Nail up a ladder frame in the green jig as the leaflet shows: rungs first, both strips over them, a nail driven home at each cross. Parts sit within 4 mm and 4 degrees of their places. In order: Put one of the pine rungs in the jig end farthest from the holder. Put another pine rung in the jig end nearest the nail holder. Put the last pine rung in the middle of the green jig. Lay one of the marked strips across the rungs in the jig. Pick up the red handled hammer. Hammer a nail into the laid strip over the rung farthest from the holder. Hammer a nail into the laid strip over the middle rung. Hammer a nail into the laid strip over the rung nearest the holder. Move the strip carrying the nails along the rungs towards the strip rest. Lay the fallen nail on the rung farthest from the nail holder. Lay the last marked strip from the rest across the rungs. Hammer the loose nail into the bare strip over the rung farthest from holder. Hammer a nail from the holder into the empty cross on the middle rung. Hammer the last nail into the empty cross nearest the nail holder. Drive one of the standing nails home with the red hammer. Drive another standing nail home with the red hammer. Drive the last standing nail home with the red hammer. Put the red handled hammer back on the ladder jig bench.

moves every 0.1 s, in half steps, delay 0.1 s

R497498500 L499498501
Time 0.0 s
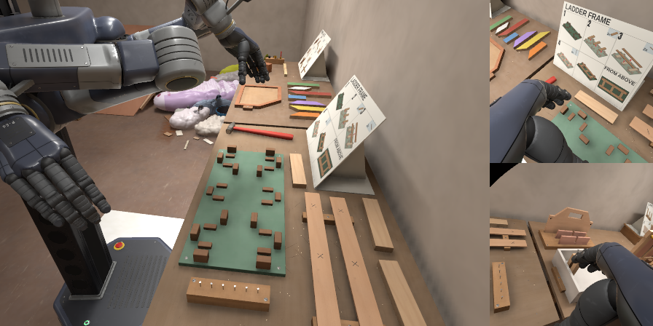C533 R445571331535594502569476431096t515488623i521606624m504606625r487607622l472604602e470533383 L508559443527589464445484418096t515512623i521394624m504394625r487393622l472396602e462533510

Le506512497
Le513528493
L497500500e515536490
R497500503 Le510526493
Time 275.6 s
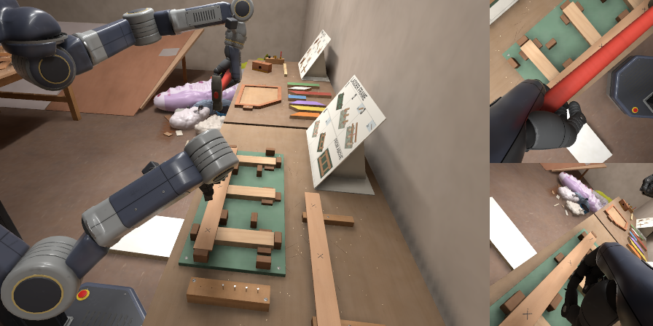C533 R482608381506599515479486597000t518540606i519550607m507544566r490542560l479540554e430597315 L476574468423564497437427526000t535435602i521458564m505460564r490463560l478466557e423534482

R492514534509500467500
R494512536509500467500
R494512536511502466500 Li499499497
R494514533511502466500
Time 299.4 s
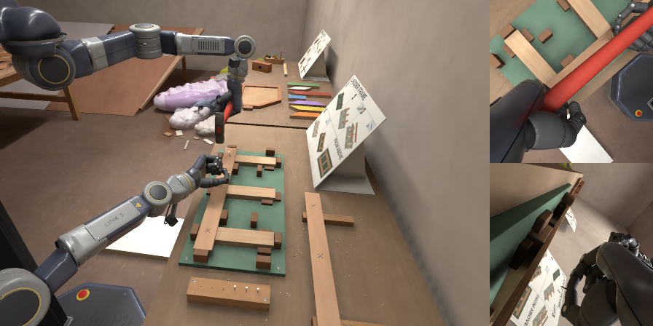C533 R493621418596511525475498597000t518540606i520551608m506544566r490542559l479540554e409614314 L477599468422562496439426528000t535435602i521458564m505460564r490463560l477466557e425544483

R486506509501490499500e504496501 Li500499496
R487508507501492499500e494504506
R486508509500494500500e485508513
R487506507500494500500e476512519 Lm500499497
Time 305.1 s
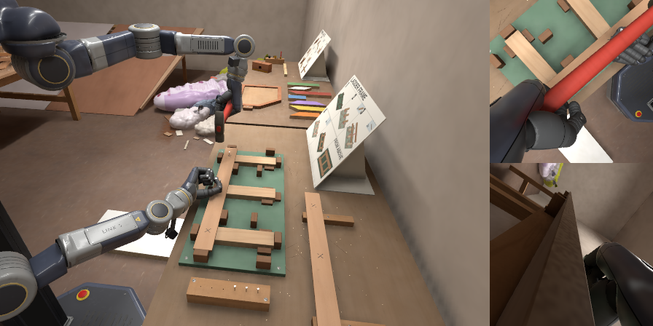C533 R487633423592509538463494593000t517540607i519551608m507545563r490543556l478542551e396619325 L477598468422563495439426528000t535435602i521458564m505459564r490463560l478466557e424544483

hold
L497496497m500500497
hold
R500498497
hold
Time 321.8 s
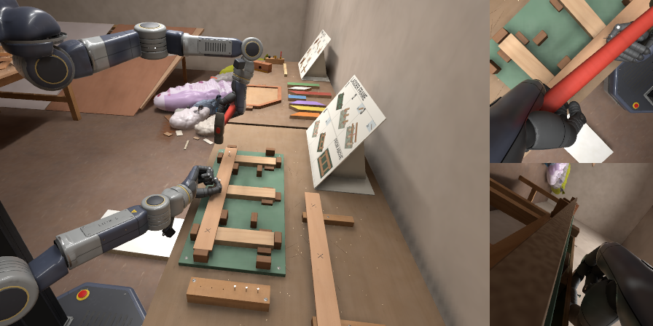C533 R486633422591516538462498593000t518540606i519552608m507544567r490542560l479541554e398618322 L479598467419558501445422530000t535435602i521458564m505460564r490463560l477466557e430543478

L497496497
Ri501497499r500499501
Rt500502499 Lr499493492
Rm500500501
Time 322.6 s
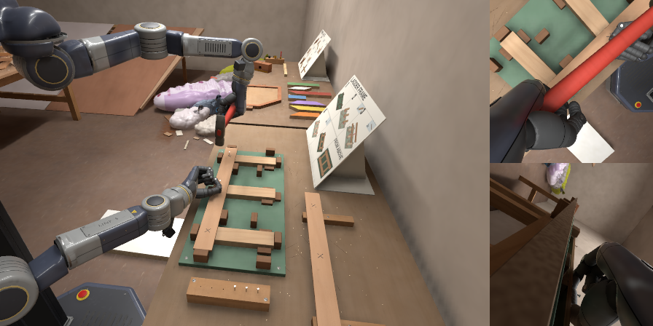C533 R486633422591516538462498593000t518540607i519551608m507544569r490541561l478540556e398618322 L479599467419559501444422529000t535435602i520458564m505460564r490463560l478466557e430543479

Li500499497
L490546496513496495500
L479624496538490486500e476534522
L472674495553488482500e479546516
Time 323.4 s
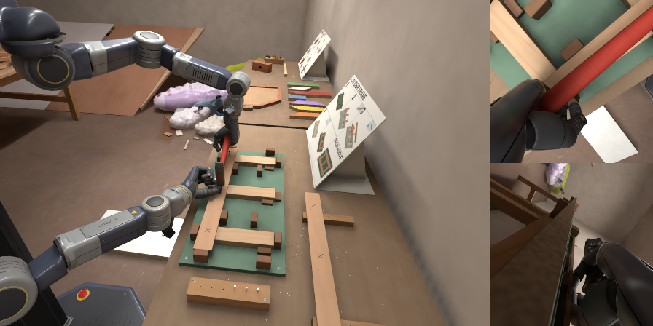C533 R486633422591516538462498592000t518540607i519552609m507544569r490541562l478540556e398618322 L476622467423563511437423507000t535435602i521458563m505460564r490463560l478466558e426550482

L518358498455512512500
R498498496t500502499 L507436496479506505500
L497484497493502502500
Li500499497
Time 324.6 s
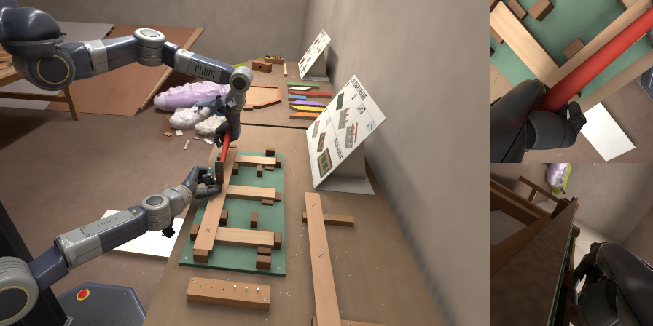C533 R486633422591516537462498593000t517540607i519551608m507544569r490541562l479540557e398618322 L475626467424563514437423502000t535435602i520458563m505460564r490464560l478466558e427548481

L516384501463508509500i501498498e507470496
L527318504448514517500i501498498m500499499l500494489e532452478
L520352497455512512500e532464475
L506428497476506505500
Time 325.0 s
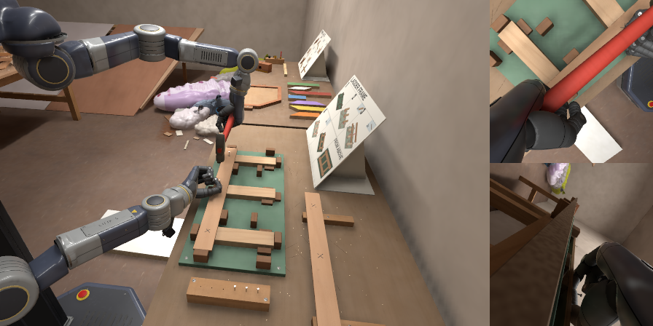C533 R486633422591516538462498593000t517540607i519552609m507544569r490541562l479540557e398618322 L479603468420560504442422524000t535435602i520458564m505460564r490463560l478466557e428545480

hold
Li500499498
L497496497
hold
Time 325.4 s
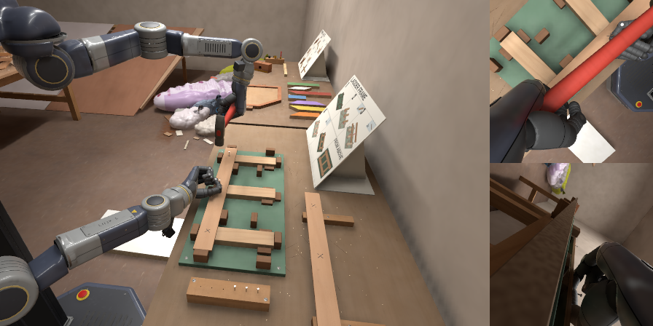C533 R486633422591516537462498593000t517540607i519552609m507544569r490541562l479540557e398618322 L479599468419559502444422529000t535435602i520458564m505460564r490463560l478466557e430543479

hold
hold
L490496496i501499498
Ri500497498l500500499 L484494496l499493490
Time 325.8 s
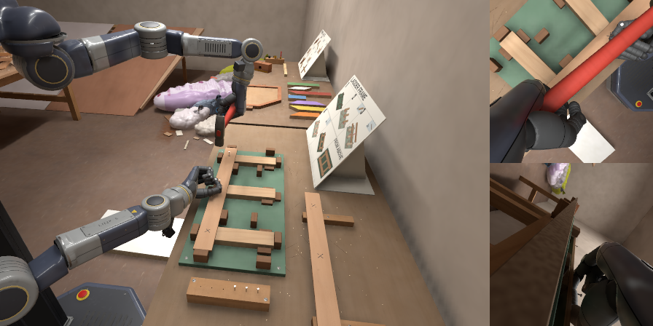C533 R486633422591516537462498593000t517540607i519552609m507544569r490541562l479540557e398618322 L479599467419558502444422528000t535435602i520458564m505460564r490463560l478466557e430543478

Rr500500499 L487494496
Rm500500499
Rl500500499
Lr500493492l500493490
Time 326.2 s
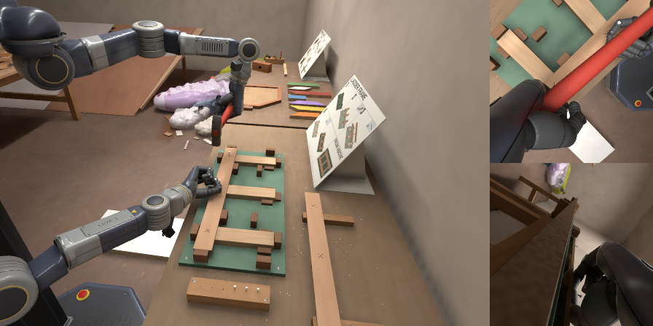C533 R486633422591516537462498593000t517540607i519551608m507544569r490541561l479540556e398618322 L477599467419559502444422528000t535435602i521458564m505460564r490463560l478466557e428542480

Li500498497
hold
Lm500500498
hold
Lr499493492
hold
L496510499501498499500
L486584497525492491500
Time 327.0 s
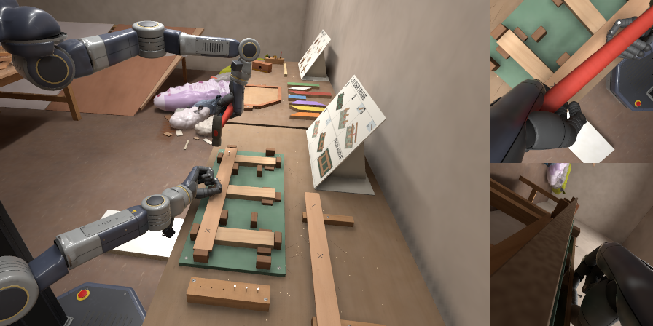C533 R486633422591516537462498593000t517540607i519551608m507544569r490541561l478540555e398618322 L477599467419559502444422528000t535435602i521458564m505460564r490463560l478466557e428542480

L473664496551488482500e474542519
L469688492558488480500m500499498e487548507
L489560495517496491500e494516503
Rt499503498i501497498r500500499 L513400501466508506500i500499498e501474499
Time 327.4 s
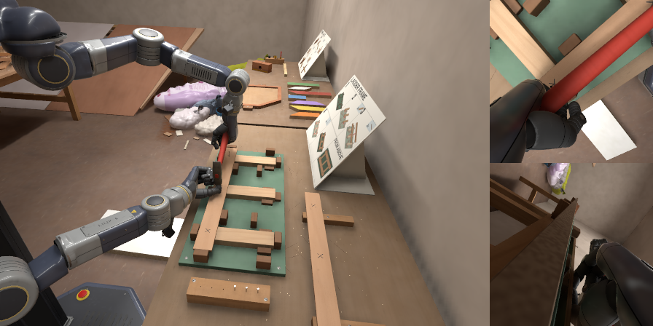C533 R486634422591516537462498593000t519540607i519551608m507544568r490541561l478540555e398618322 L473628467424563516436423499000t535435602i521458563m505460564r490464559l478466558e425550482

R499498499m500500499 L527316504445514517500l500494489e525452482
Rr500501499l500501499 L521342498451514514500e528462477
Rt500503499 L507424496475508503500
hold
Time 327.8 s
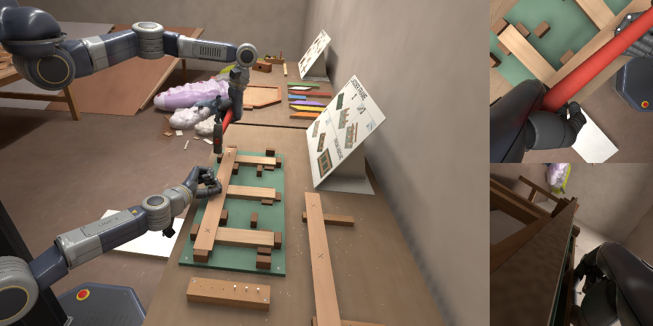C533 R487633422591516537462498593000t518540606i520551608m507544568r490541560l478540555e398618322 L477601467420559503443422527000t535435602i521458564m505460564r490463560l478466557e428543480

Rl501500500
hold
hold
hold
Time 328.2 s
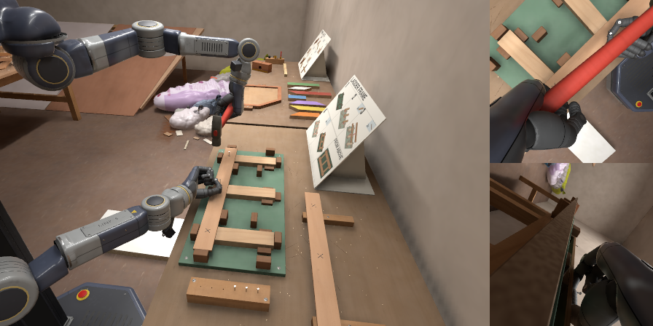C533 R486633422591516537462498593000t518540607i520551608m507544567r490542560l479541554e398618322 L477599467419559502444422529000t535435602i521458564m505460564r490463560l478466557e428542480

R497500497 L487496496494492503500
L477498495493486504500
R496502499 L469500495492482503500
L463502495490478504500
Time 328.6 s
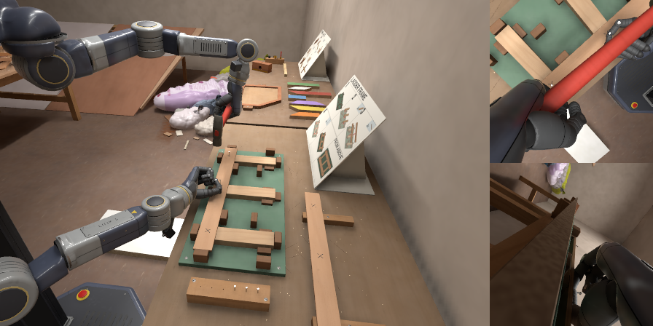C533 R486633422591516538462498593000t518540607i520551608m507544567r490542560l479541554e398618322 L475599467418557498444421526000t535435602i521458564m505460564r490463560l478466557e426543481

R497502497 L462502494490476504500
Rt501503498 L466500495490478504500
R499500499t501504498i500496498 L474500495492484503500
R499498499m500500499r499500499l500500499 L483500495493490502500
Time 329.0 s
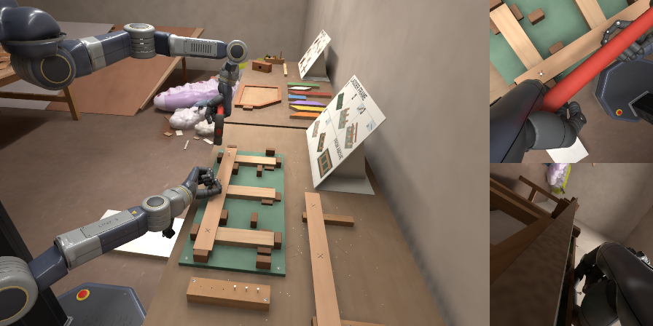C533 R486633422591516537462498593000t518540607i520551608m507544567r490542560l479541554e398618322 L467600465418553481444420520000t535435602i521458564m505460564r490463560l478466557e418545487

Ri501496497m500500498 L490498496
L496496499496498499500
Rr500500499
hold
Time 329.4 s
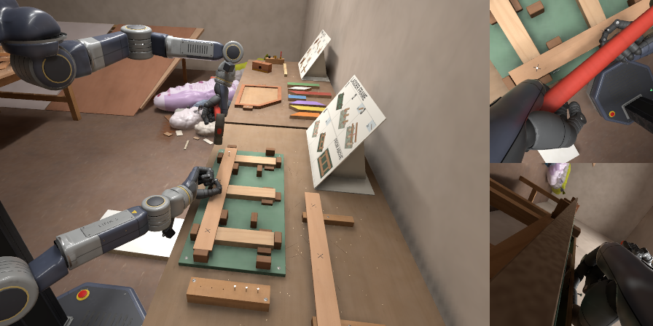C533 R486633422591516537462498593000t518540606i520551608m507544566r490542559l478541553e398618322 L465600465418552476444419518000t535435602i521458564m505460564r490463560l478466557e416546488

hold
R497496497 Li499499497
hold
R497494500508500500500t501504498 Lr499493493
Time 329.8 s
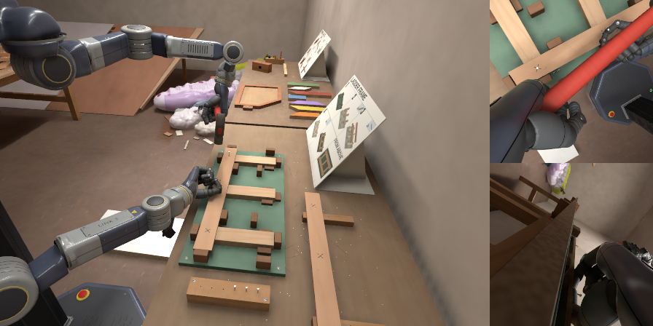C533 R486633422591516537462498593000t518540606i520551608m507544566r490542558l478541553e398618322 L465600465418551476444419518000t535435602i520458564m505460564r490463560l478466557e416546488

R497492500517500500500t501502499i500497498
R496496499517500500500m500500501r500500501 Li500500497
R497498497513500498500m499500502l500500501
R500498497507500498500 Li501499497r500493492
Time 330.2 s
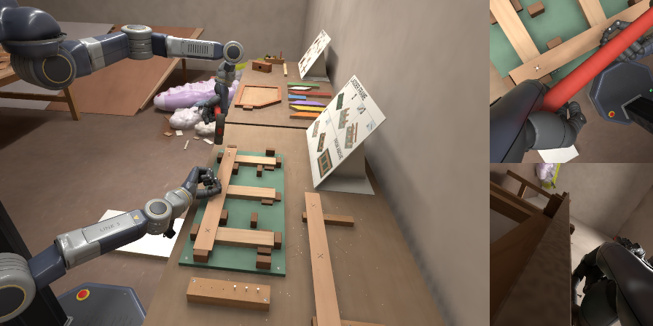C533 R486633422591513539462490592000t518540606i519551608m507544566r490542559l478541553e395619324 L465600465418551476444419518000t535435602i520458564m505460564r490463560l478466557e416546488

hold
R497496497501500499500
hold
hold
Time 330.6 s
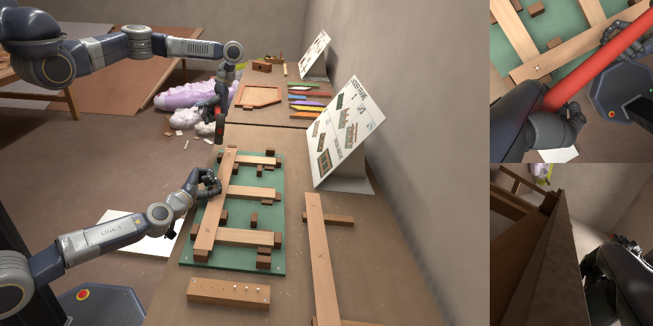C533 R486633422591511539462487592000t518540607i519551608m506544567r490542560l478541554e394619325 L465600465418551476444419518000t535435602i521458564m505460564r490463560l478466557e416546488

R499498499 Lm500500498
hold
L498500496497502494500
L496520493504500490500e489500506
L486610489535494484500e475520509
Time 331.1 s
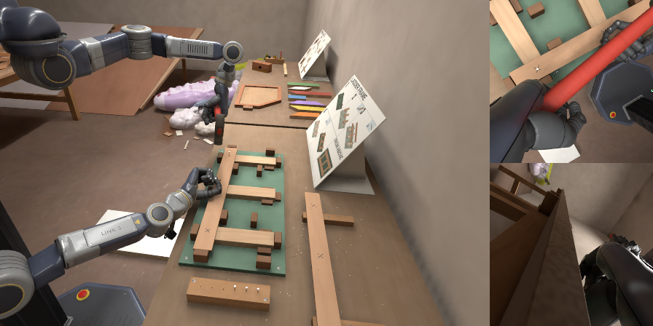C533 R486633422591511539462487592000t518540607i519551608m506544567r490542560l478541554e394619325 L466602465418553477443420518000t535435602i521458564m505460564r490463560l478466557e416546488

L476702488567486479500e482542507
L481644488545490485500
L506444500479504502500
Rt499503498m500500501r500500501 L519308515438512516500l500493490e510458496
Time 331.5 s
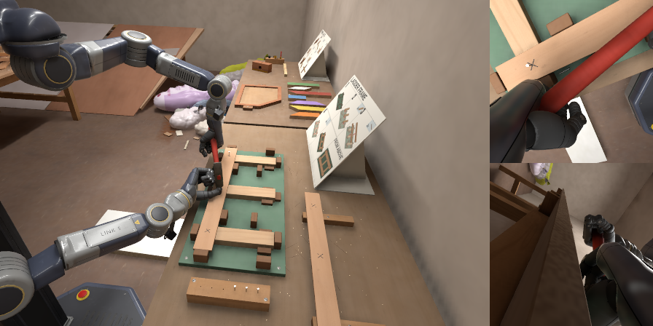C533 R486633422591511539462487592000t519540607i519551608m506544567r490542560l478541554e394620325 L463628463424565490436424493000t535435602i521458563m505460564r490463560l478466557e413552489

L516338507446512510500m500499499
L504432498476506502500i499499497
hold
hold
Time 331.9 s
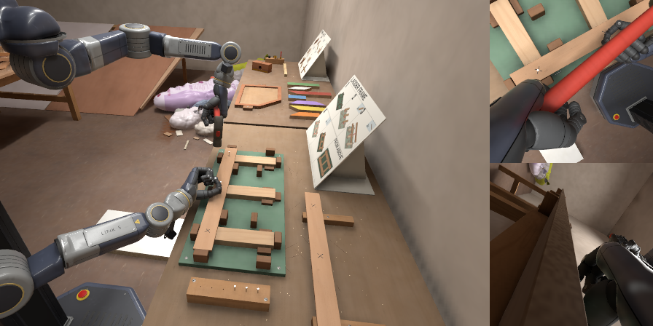C533 R486632422591511539462487592000t518540607i519551608m506544568r490541560l478541554e394619326 L465602465419555478442421518000t535435602i520458564m505460564r490463560l478466557e415545488

L499496499496500499500r499493492
L497496497m500498498
hold
Li500500497
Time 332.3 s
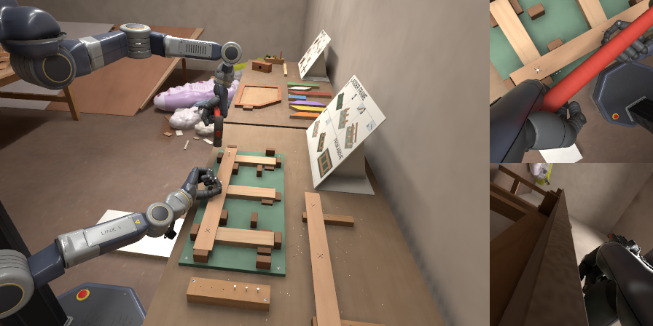C533 R486632422591511539462487592000t518540607i519551608m506544568r490541560l478541554e394619326 L465602465419554478442421518000t535435602i520458564m505460564r490463560l478466557e415545488

hold
R497496497497500500500 L500496494496498499500i501499497
R498494496494500500500 L500496489493496499500
R500494497491500497500
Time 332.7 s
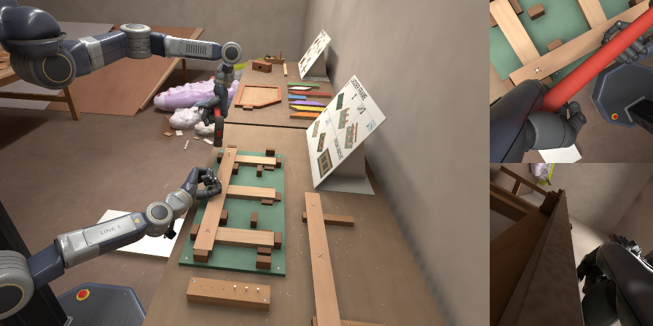C533 R486632422591512539462488592000t518540607i519551608m506544568r490541560l478541554e394619325 L466602464419554477442420518000t535435602i521458564m505460564r490463560l478466557e415546488

R500496497490500496500 L497496494
R500500497493500499500
Ll499493490
R499500499
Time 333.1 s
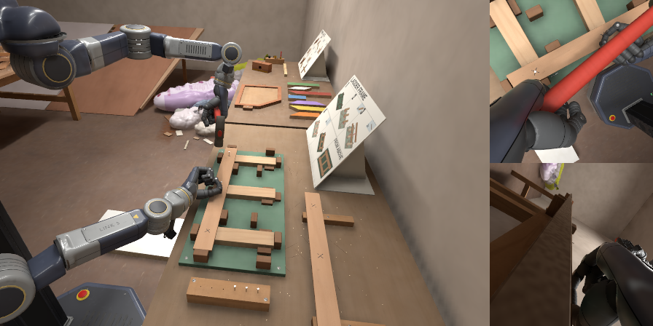C533 R487632422592513538462494592000t518540607i519551608m506544568r490541560l478541554e396619323 L466602463419553476442420518000t535435602i521458564m505460564r490463560l478466557e415546488

R496500499 Li500499497
Lm501499499
R496502499
hold
